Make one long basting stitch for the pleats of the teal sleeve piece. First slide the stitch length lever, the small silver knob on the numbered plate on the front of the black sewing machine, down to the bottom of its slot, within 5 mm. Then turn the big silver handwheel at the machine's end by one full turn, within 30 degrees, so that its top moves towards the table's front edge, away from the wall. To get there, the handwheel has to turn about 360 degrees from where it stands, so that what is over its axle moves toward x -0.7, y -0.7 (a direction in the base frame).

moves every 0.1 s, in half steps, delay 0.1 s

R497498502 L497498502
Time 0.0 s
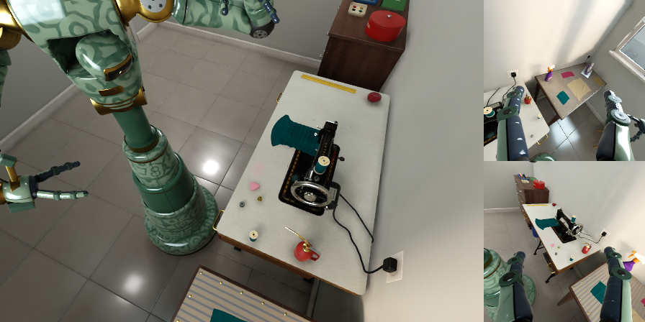C557 R429598301581536546557473422083t500451596i500549597e357611324 L507549349528540413415468458083t500550596i500451597e515584416

R497500502 L497500502
R498506501e502506499 L497506502e500506500
R498512501e502514499 L497512502e500514500
R497518502e501520497 L497518502e502520499
R497524502e501526497 L498524504e502526499
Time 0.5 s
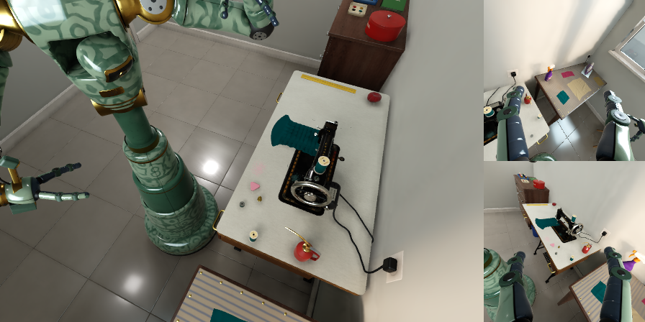C557 R429600301581536546557473422083t500451596i500549597e357613324 L506551349528540413415468458083t500550596i500451597e515587415

R497532502e501532497 L498530504e500532500
R499536503e501538497 L498536501e500538500
R499542503e502542499 L498544501e501544497
R497548502e500544500 L497548502e498552497
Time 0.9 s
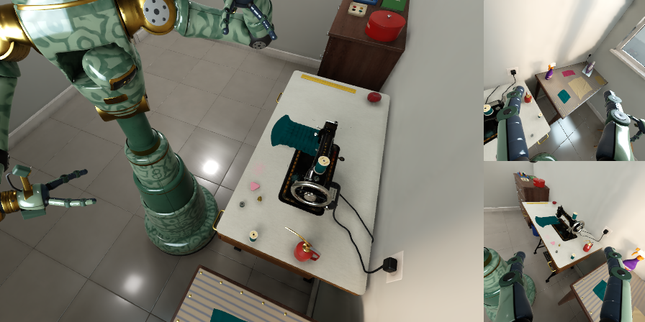C557 R429608301581536546557473422083t500450596i500549597e357621324 L507559349528540413415468458083t500550596i500451597e515595415

R497552502e499544503 L497550502e497556495
R497546502e500542500 L497544502e498548497
R498538501e501540497 L497538502e502540499
R498540501e501540497 L497540502e502542499
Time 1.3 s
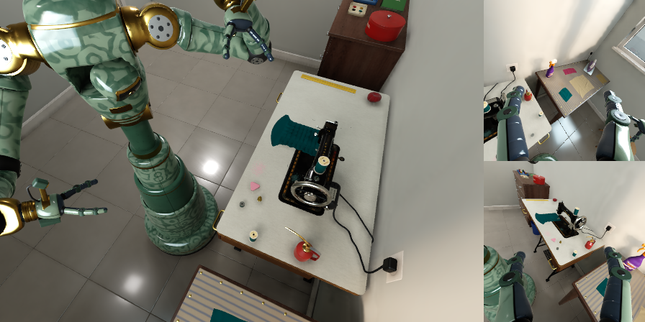C557 R429619301581536546557473422083t500450596i500549597e356631324 L507570349528540413415468458083t500550596i500451597e514606414

R497538502e501540497 L498540501e502540499
R497538502e501542497 L498538501e502540499
R498540501e501542497 L497540502e502540499
R498542501e501542497 L497542502e501544497
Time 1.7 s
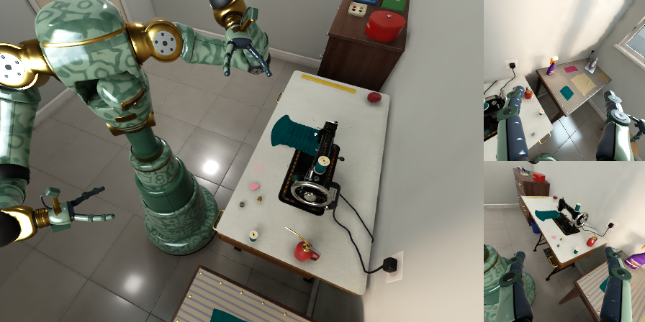C557 R429628301581536546557473422083t500450596i500549597e356640324 L507579349528540413415468458083t500550596i500451597e515615414

R497540502e501542497 L497540502e501542497
R497542502e502542499 L499540503e501542497
R498540501e501542497 L499540503e501542497
R498538501e502542496 L497538502e502540499
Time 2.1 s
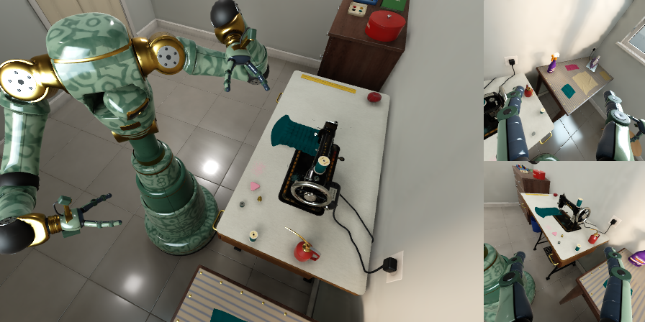C557 R429637301581536546557473422083t500450596i500549597e356649323 L507588349529540413415468458083t500550596i500451597e515625413

R498538501e501542497 L497538502e503538498
R497542502e501542497 L497542502e501542497
R497542502e501542497 L497542502e501544497
R498540501e501542497 L498540501e502540496
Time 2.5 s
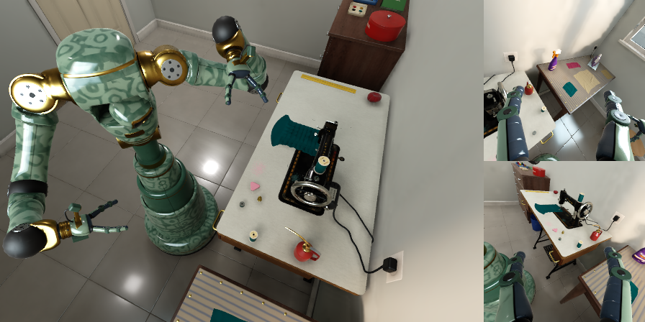C557 R429646301581536546557473422083t500450596i500549597e356658323 L507597349529540413415468458083t500550596i500451597e515634413

R498542501e501544497 L498542501e502544496
R498542501e501544497 L497542502e502542496
R498544501e501544497 L497542502e502544496
R497542502e501544497 L498540501e502542496
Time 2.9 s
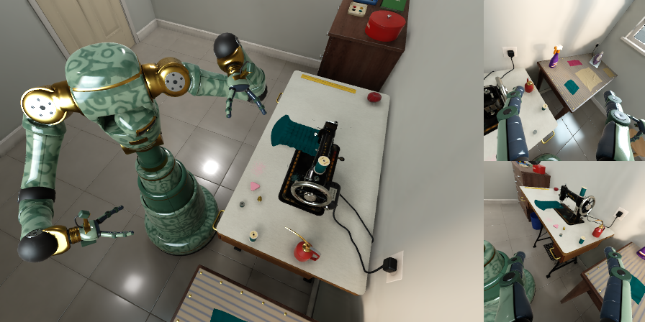C557 R429655301581536546557473422083t500450596i500549597e355668322 L507606349529540413415468458083t500550596i500451597e515643412

R497542502e501544497 L498542501e502544496
R499540503e500542496 L497540502e502542496
R499542503e501542497 L497542502e502544496
R498540501e501542497 L499540503e502540496
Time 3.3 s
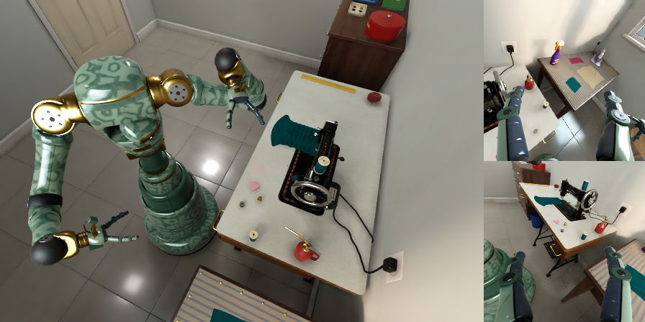C557 R429664301581536546557473422083t500450596i500549597e355677322 L507615349529540413415468458083t500550596i500451597e515653411

R497540502e501542497 L499540503e502542496
R497540502e501542497 L497540502e502542496
R498538501e500542496 L497538502e502538496
R498540501e500542496 L498540501e504540495
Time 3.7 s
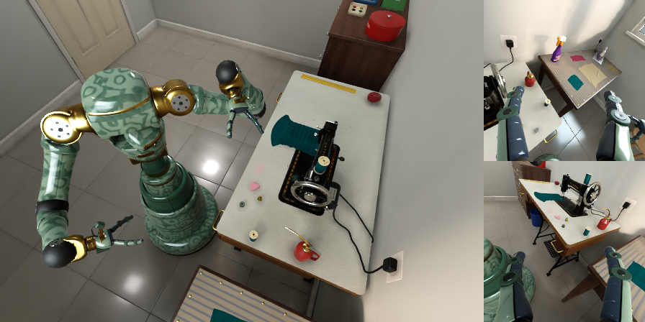C557 R429673301581536546557473422083t500450596i500549597e355686321 L507624349528540413415468458083t500550596i500451597e516662410

R498542501e500544496 L498542501e503544493
R498542501e500544496 L497542502e503544493
R498540501e500544496 L498540504e504542495
R498542501e501546497 L499542503e501544494
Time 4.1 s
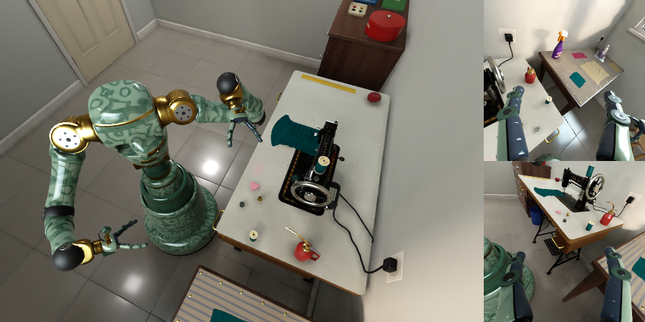C557 R429682301581536546557473422083t500450596i500549597e354696321 L507633349529540413415468458083t500550596i500451597e516672409

R498542501e501544497 L498542501e501544494
R498540501e500542496 L497540502e503542493
R497538502e498542494 L497538502e504540495
R498534504e498542494 L498534501e506534494
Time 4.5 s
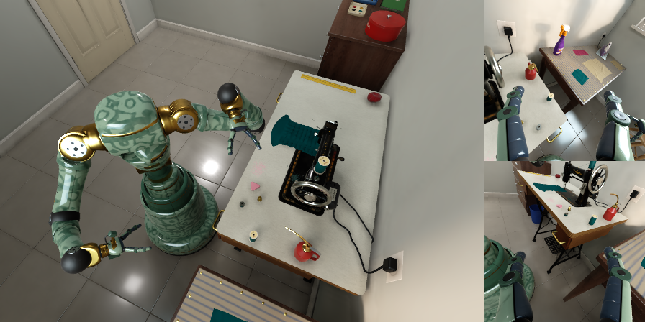C557 R429692301581536546557473422083t500450596i500549597e354705320 L507643349529540413415468458083t500550596i500451597e517681408

R499528503e499538491 L499528503e508528495
R498522501e499530491 L499522503e506522494
R497516502e500518496 L498514504e504516495
R497508502e499508498 L498508504e501510494
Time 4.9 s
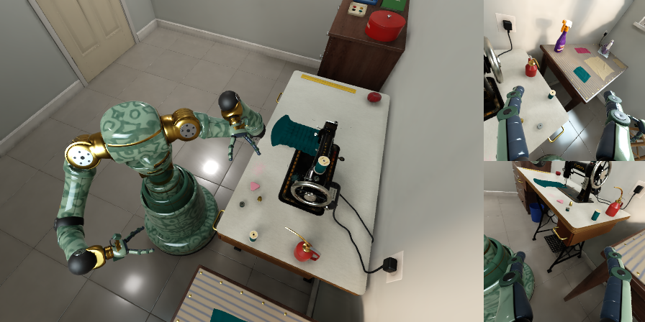C557 R429697301581536546557473422083t500450596i500549597e353712318 L507648349529540413415468458083t500550596i500451597e518686407

hold
L498500501
hold
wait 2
L501502502501498502500
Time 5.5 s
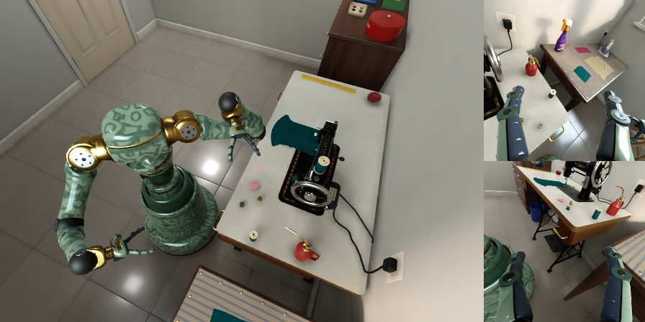C557 R429698301581536546557473422083t500450596i500549597e353712318 L507649349529540413415468458083t500550596i500451597e518686406

L510506501504494502500
L520512501505490504500e495504515
L530520502508484505500e494504523
L540526503510478505500e492502529
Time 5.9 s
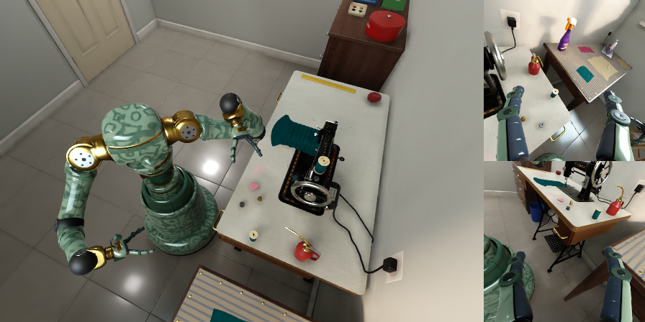C557 R429698301581536546557473422083t500450596i500549597e353712319 L511652349534544417419468450083t500550596i500451597e517687409

L547532503512472504500e491498534
L552536507514470503500e490494535
L554538510517468501500e491488534
L555540515521468499500e492484536
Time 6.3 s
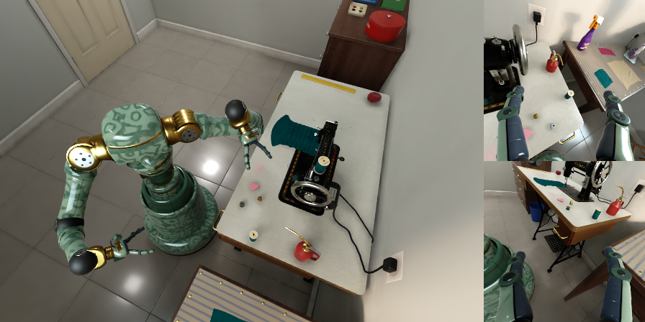C557 R429698301581536546557473422083t500450596i500549597e353712319 L523660351549553431433472431083t500550596i500451597e515686416

L554540517521468496500e492480532
L550536518520470494500e493478530
L545532518519474492500e495476525
L540528517519478492500e497480521
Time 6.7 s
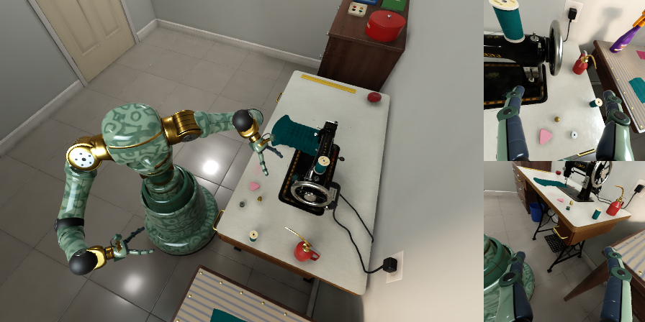C557 R429698301581536546557473422083t500450596i500549597e353712318 L533667354563559450447485416083t500550596i500451597e514682423

L533524517516480492500e497480514
L526518514513484491500e498480508
L518514510510490493500e499484510
L509508506507494496500
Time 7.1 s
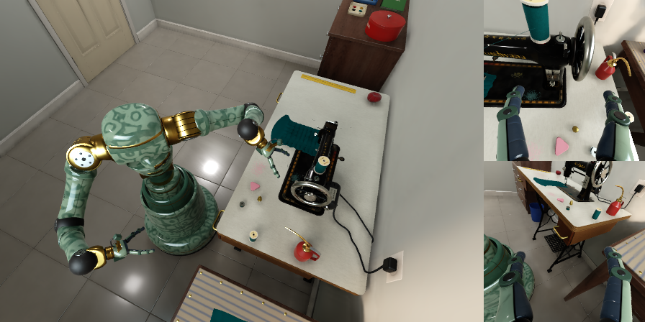C557 R429698301581536546557473422083t500450596i500549597e353712319 L541672357572560466459498409083t500550596i500451597e513679426

L502502503
R498498501 L499498503
hold
hold
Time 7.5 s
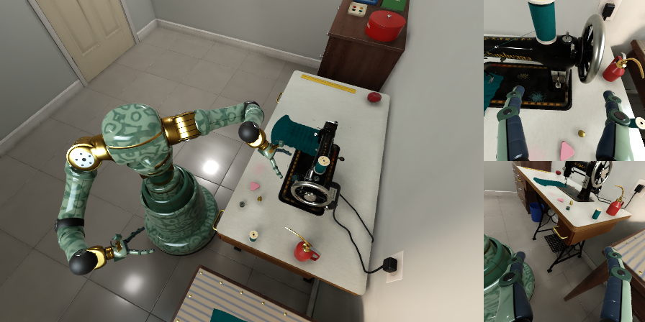C557 R429698301581536546557473422083t500450596i500549597e353712318 L541673358573560468460500408083t500550596i500451597e513679426

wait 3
L497496502
hold
hold
Lt500499500i500501500
L499504503t500490500i500512500
L501508502t500488500
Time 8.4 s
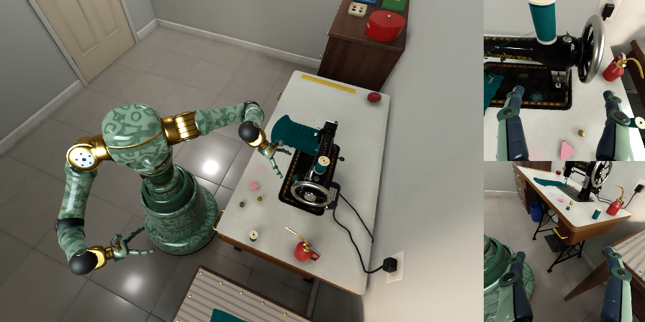C557 R429698301581536546557473422083t500450596i500549597e353712318 L541673358573560468460500408083t500549596i500452597e513679426

L504514502t500489500i500511500
L507520503t500492499i500510499
L509526503t500494500i500511500
L511530502t500495500i500511500
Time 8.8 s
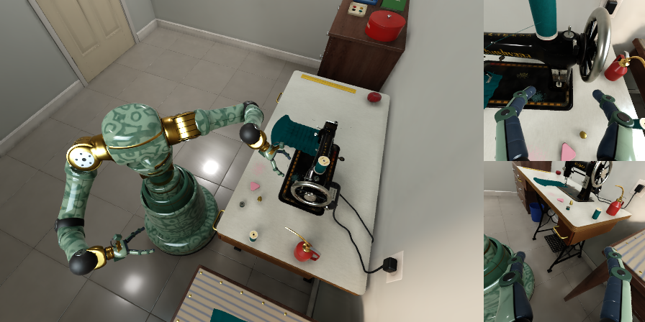C557 R429698301581536546557473422083t500450596i500549597e353712318 L543677358573560468460500408058t500535596i500466597e511681428

L514534503t500495500i500512500
L517536501t500494500i500505500
L519536500t500493500i500505500
L518536498502500499500t500492500i500504500
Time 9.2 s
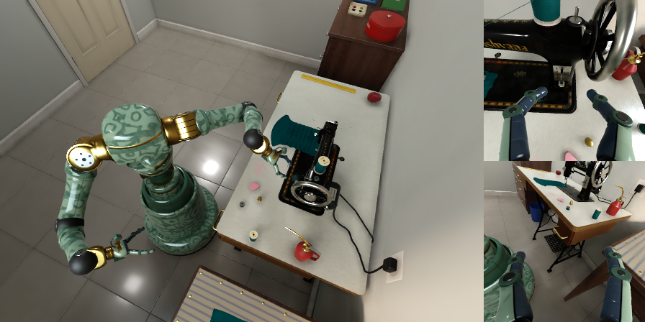C557 R429698301581536546557473422083t500450596i500549597e353712318 L547685358573560468460500408039t500527597i500477597e509683430

L517536496t500496500
L518534495t500495500
L520530494t500496499i500506498
L519526492t500491498i500513496
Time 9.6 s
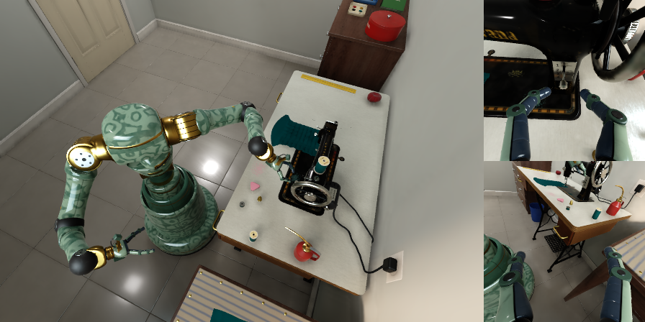C557 R429698301581536546557473422083t500450596i500549597e353712318 L552693357573560469460501408029t500521596i500481597e509684430

L515522493t500499500i500499500
L513520494t500496500i500503501
L509514496t500497501i500501502
L505508497i500503501
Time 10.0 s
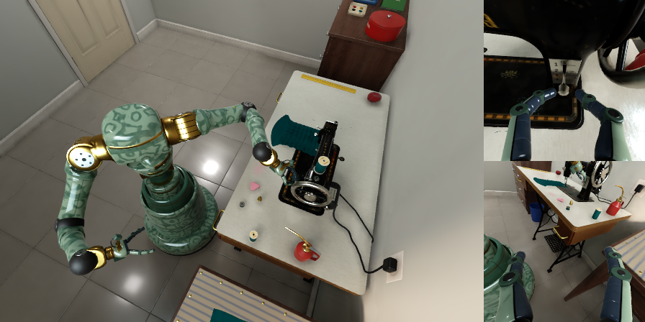C557 R429698301581536546557473422083t500450596i500549597e353712318 L555698355573560468460501408020t500517596i500486596e510684429

Lt500496500i500504500
Lt500495500i500503500
Li500501500
Lt500496500
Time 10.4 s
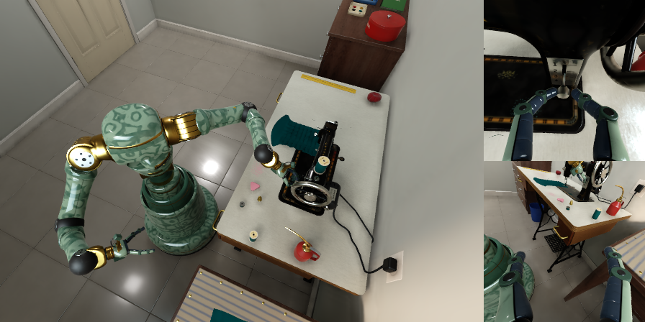C557 R429698301581536546557473422083t500450596i500549597e353712318 L555698355573560468460501408013t500511596i500488597e510683429

L498498501t500495500
Lt500498499i500505498
Lt500495497i500512495
Lt500491495i500517492
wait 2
L498500501t500490495i500516493
L498504501
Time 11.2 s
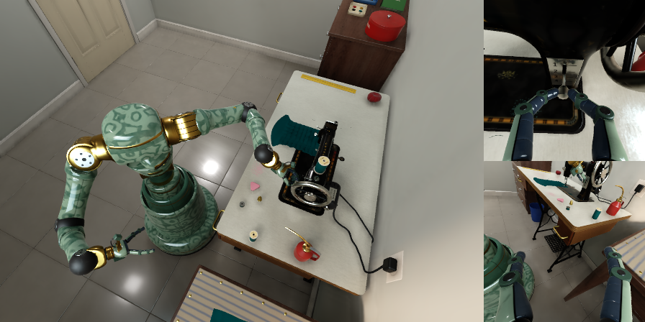C557 R429698301581536546557473422083t500450596i500549597e353712318 L555699355573560468460501408009t500508596i500489596e510683429

L497510502
L497514502t500489495i500518492
L498516501t500488494i500520490
L498514501
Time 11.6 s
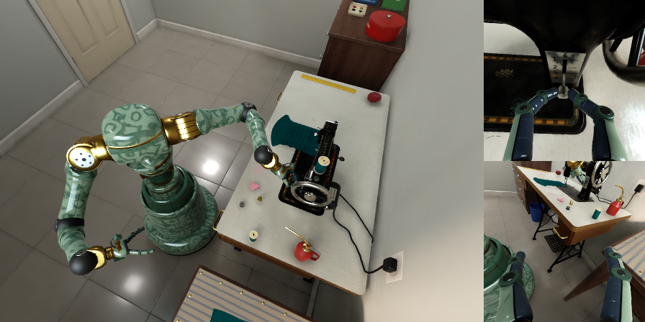C557 R429698301581536546557473422083t500450596i500549597e353712318 L555702355573560469460501408008t500508596i500489596e510684429

L497510502
L497508502t500490496i500515494
Lt500497499i500505499
L498500501t500501500i500499500
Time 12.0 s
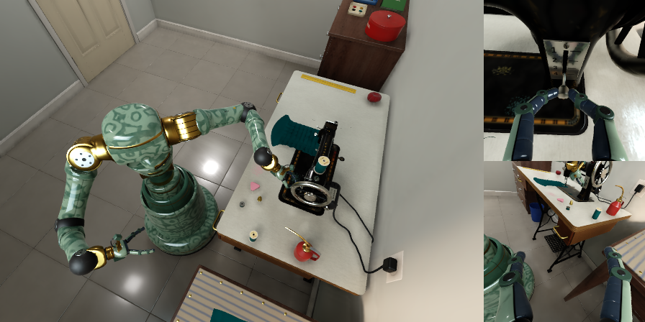C557 R429698301581536546557473422083t500450596i500549597e353712318 L555703355573560468460501408011t500510596i500488597e509684430

Lt500503500i500497500
Lt500505500i500495500
Lt500509500i500492500
Li500494500
hold
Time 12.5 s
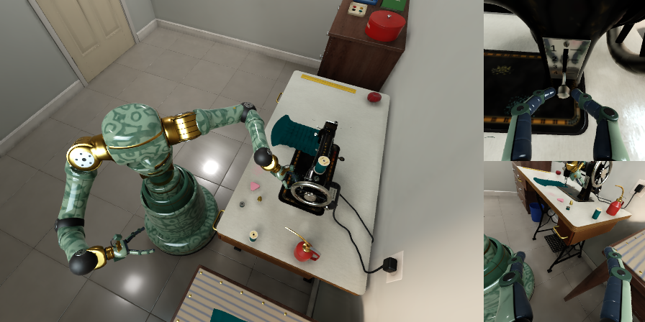C557 R429698301581536546557473422083t500450596i500549597e353712318 L555703355573560468460501408025t500518596i500482597e509684430

Li500499500
hold
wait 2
L487490506
L477480508499500503500
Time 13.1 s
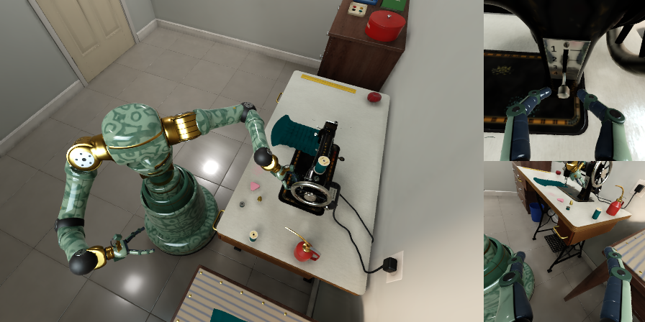C557 R429698301581536546557473422083t500450596i500549597e353712318 L555703355573560468460501408028t500520596i500481597e509685430

L469472508e499492503
L467462505501500502500e503490498
L465448497502500503500e512488485
L468436487503500505500e523476476
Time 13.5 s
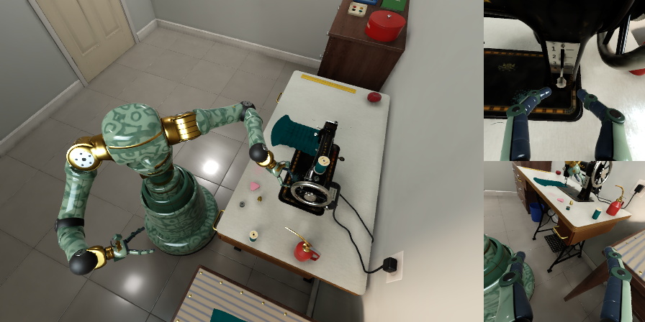C557 R429698301581536546557473422083t500450596i500549597e353712318 L549697356572562469460500408028t500520596i500481597e509683430

L473428480503500505500
L479422475502500503500
L492420469500500504500
L505422463502500506500
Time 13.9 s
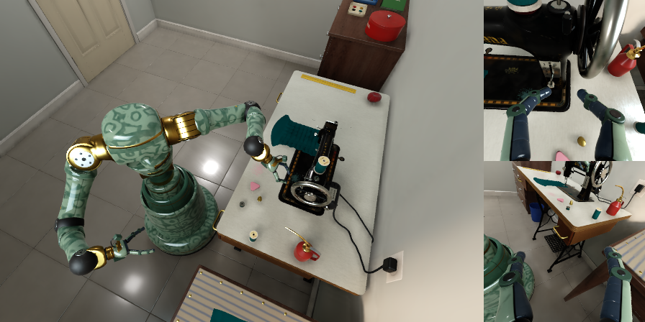C557 R429698301581536546557473422083t500450596i500549597e353712319 L544681351570565470460501408028t500520596i500481597e516675422

L522430457503500505500
L534440454502500503500
L547458458500500504500
L555476464500500504500
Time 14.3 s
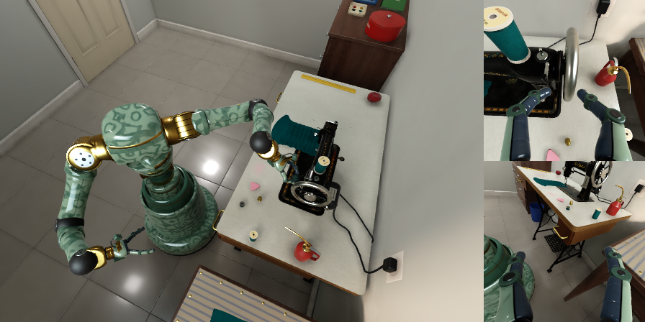C557 R429698301581536546557473422083t500450596i500549597e353712319 L550668341567568471460500408028t500520596i500481597e520661412

L554496472502500503500
L546506480t500496500i500505500
L536512486501500502500
L527512490t500496500i500505500
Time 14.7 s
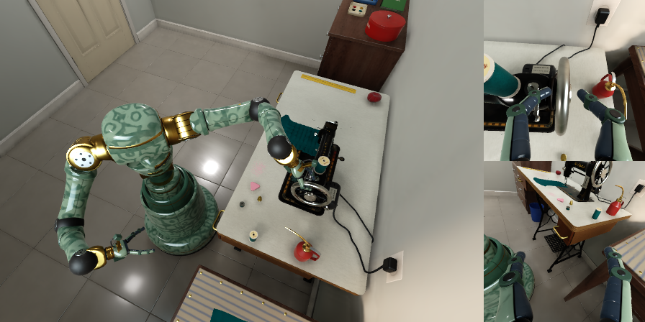C557 R429698301581536546557473422083t500450596i500549597e353712319 L562668335565570472460500408023t500517596i500483597e520657406

L513506494t500496500i500505500
L503502501500500500500t500496500i500505500
Lt500496500i500501500
L497498502t500496501
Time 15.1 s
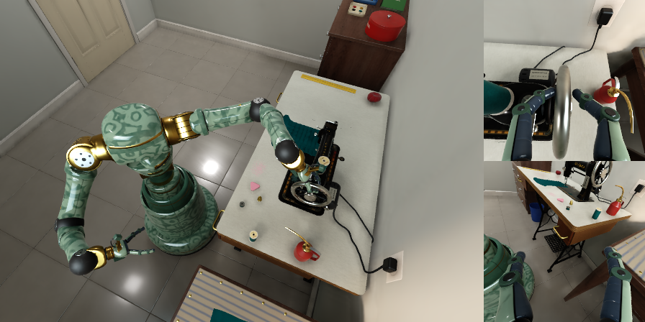C557 R429698301581536546557473422083t500450596i500549597e353712319 L564669334565571472460500408015t500512597i500486597e520656405

Lt500496499i500508497
Lt500487493i500524488
Lt500478486i500534476
Lt500476484i500535473
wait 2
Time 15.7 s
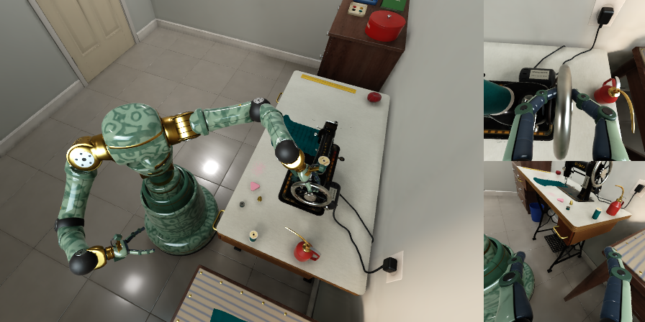C557 R429698301581536546557473422083t500450596i500549597e353712319 L564669334565571472460500408011t500510595i500489596e520656406

L496494500
L496492500
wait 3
L486492504499500498500
L475492509498500497500
L465494513498500497500
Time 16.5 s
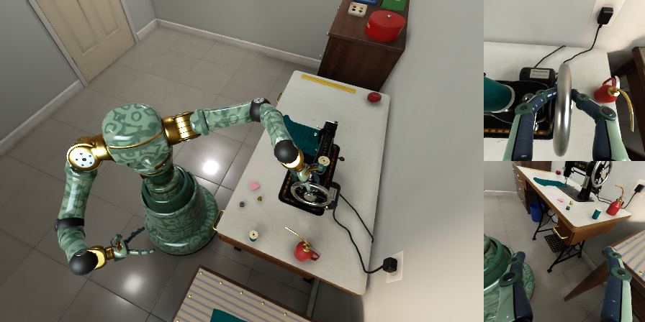C557 R429698301581536546557473422083t500450596i500549597e353712319 L562669335566570472460500408011t500510595i500489596e520657407

L460498516497500495500
L454506518496500493500
L449514521497500492500
L451526520497500492500
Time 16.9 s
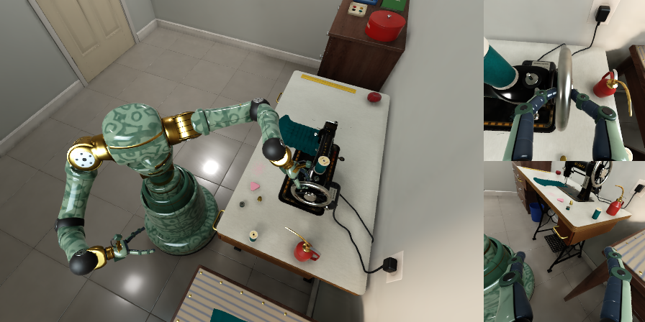C557 R429698301581536546557473422083t500450596i500549597e353712319 L554671339569566470460500408011t500510595i500489597e520662412

L456536517497500492500
L467546515498502494500
L479552509498502494500
L494554502497500495500t500484490i500533475
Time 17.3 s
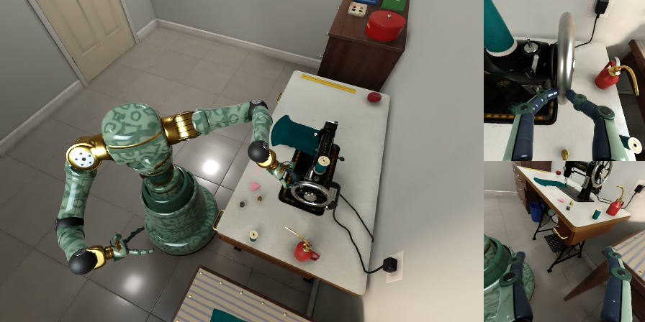C557 R429698301581536546557473422083t500450596i500549597e353712319 L547680341572561469460501408006t500506593i500489596e518669416

L503548498498500497500t500483490i500532476
L508540497498500497500t500490495i500525485
L511528495t500503501i500508496
L509516496499500498500t500512503i500493500
